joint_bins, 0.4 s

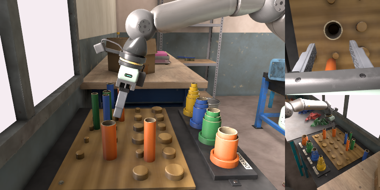R joints -15 52 -5 53 0 59 13, 765 151 156, 27 0 -96, 0 -100 0, 60. Torso joints 468. Base. Camera 723 696 363, -4 -95 -30, -100 4 0

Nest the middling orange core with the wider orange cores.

132 146 128 98 129 135 126 138 128 128 128 128
